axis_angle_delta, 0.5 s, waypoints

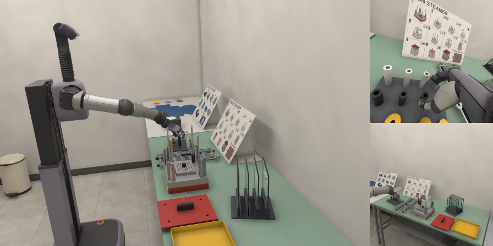R 649 38 855, 27 35 -90, 79 -61 0, 38, tips 12 14 104, 20 64 105, 5 65 106, -8 34 55. Base. Camera 409 -1777 1503, 15 94 -29, 98 -17 -6

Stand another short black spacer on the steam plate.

position: 0.0 -0.1 0.0; gripper: 3.8; thumb: 0.0 0.0 0.0; index: 0.0 0.0 0.0; middle: 0.0 0.0 0.0; ring: 0.0 0.0 0.0
base: 0.0 0.1 0.0
